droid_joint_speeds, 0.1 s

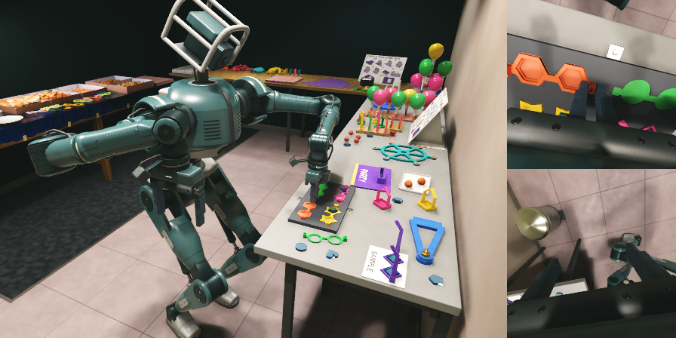R joints 111 82 -92 116 -79 105 110, 356 -386 920, 0 0 -100, -97 -24 0, 100. L joints 82 46 -96 115 81 -82 -95, 396 166 738, -1 -1 -100, -26 97 -1, 13. Torso joints 249. Base. Camera 916 -796 1349, -58 70 -42, 77 64 1

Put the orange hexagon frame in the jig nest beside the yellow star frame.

[0.00, 0.00, 0.00, 0.00, 0.00, 0.00, 0.00, 0.09, 0.00, 0.00, 0.00, 0.00, 0.00, 0.00, 0.00, 0.82, 0.000, 0.000, 0.000, 0.00]
